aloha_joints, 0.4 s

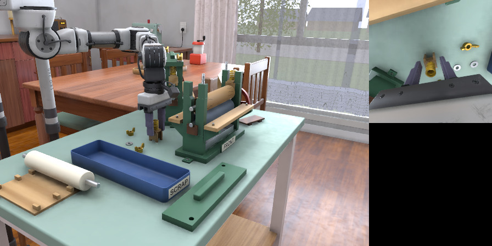R joints -57 90 94 123 -87 -86 -48, 648 -29 889, 1 0 -100, -29 -96 0, 46. Torso joints 659. Base. Camera 965 -887 1229, -24 91 -33, 97 26 1
[-0.997, 1.571, 1.646, 2.139, -1.521, -1.502, -0.845, 0.42, 0.659, 0.000, 0.000, 0.000]

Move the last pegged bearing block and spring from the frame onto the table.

[-0.999, 1.593, 1.597, 2.142, -1.565, -1.531, -0.843, 0.42, 0.659, 0.000, 0.000, 0.000]
